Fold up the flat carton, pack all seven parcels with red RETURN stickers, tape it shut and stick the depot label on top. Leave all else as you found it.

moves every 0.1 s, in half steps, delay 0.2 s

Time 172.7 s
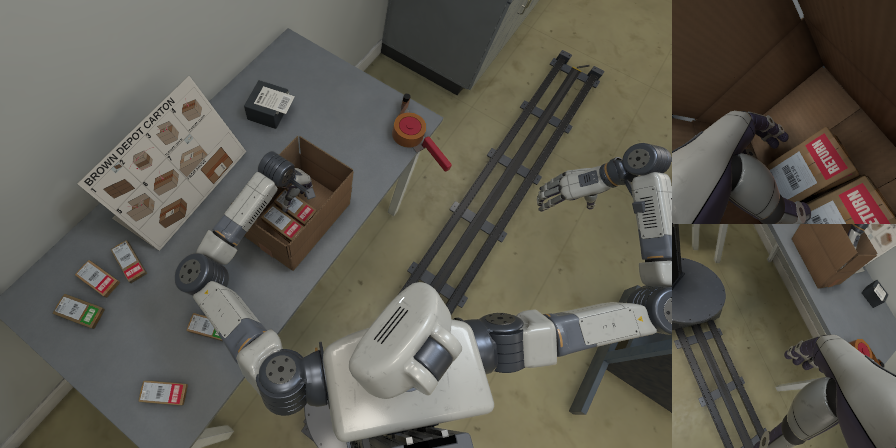C567 R657752366517598499402517506096t515488623i521606624m504607625r488607622l472604602e675721291 L477793388481595476443469424076t515499624i524408625m506408625r490460564l479461558e426755316

L500362500e505432525
L502360499e512432526
L500358500e514424525
L485376479500498500500e498440507
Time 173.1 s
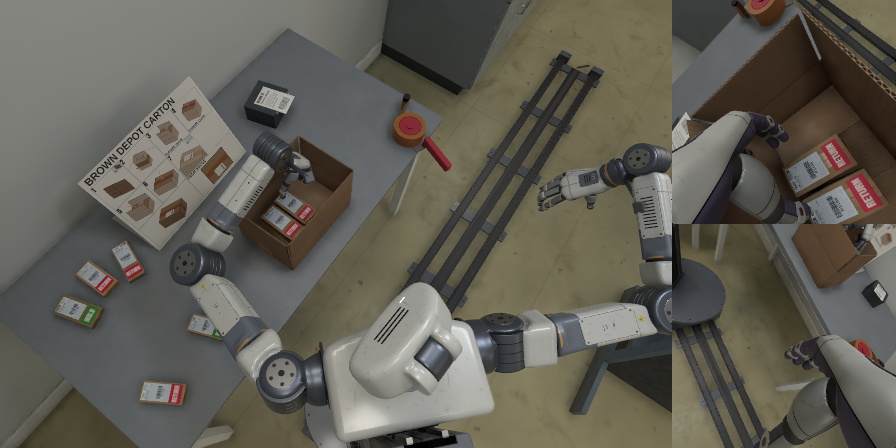C567 R657752366517598499402517506096t515488623i521606624m504607625r488607622l472604602e675720291 L477769388481595476443469424076t515499624i524408625m506408625r490460566l478461559e426744319

L460400447502494499500e465458475
L436440416503490497500
L417470394506486498500
L412492385506486498500
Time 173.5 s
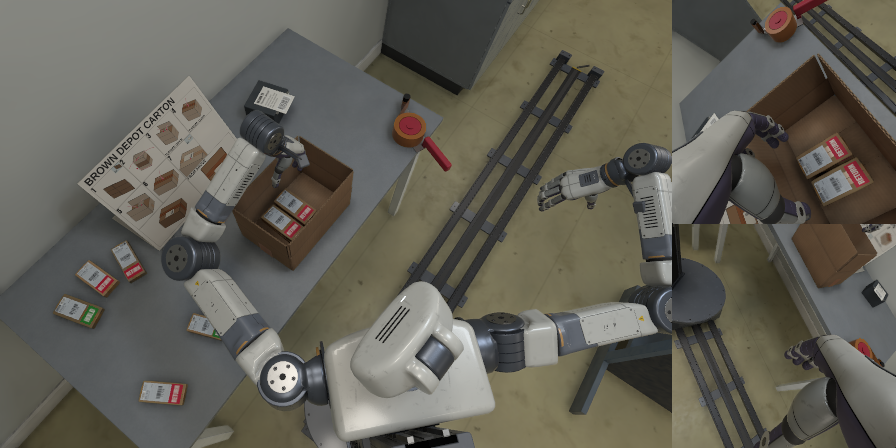C567 R657752366517599499402517506096t515488623i521606624m504607625r488607622l472604602e675720291 L473746382482595476445470422076t515499624i524408625m506408625r490460566l478461559e425733320

L412498385504486499500
L414498384503486497500
L414498384503486497500
L414504381503486497500
